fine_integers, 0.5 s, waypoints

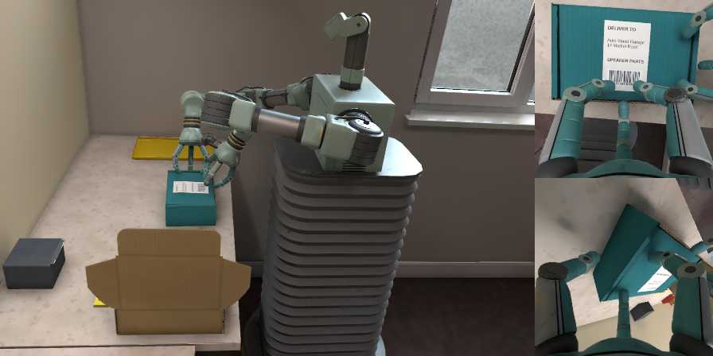R 480 -217 857, 1 48 -88, -4 87 48, 77, tips 0 -46 147, 40 23 146, -40 23 146. L 413 -100 880, 49 2 -87, 51 -82 27, 32, tips 0 24 146, 20 -11 146, -21 -12 147. Base. Camera 441 1312 1627, -14 -88 -46, -99 11 8
47989,-21659,85706,-624,30259,7805,7670,0,-4628,14651,4001,2335,14644,-4026,2315,14642,41344,-9973,87959,27775,8829,7376,3168,0,2385,14646,2028,-1124,14612,-2106,-1248,14688,0,0,0

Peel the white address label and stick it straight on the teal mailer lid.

47939,-21649,84881,-469,30587,7607,7740,0,-4637,14648,4025,2337,14649,-4513,1333,14682,48067,-9648,89066,29631,8684,2673,3225,0,2395,14645,2043,-1146,14615,-2089,-1252,14693,3,1,1
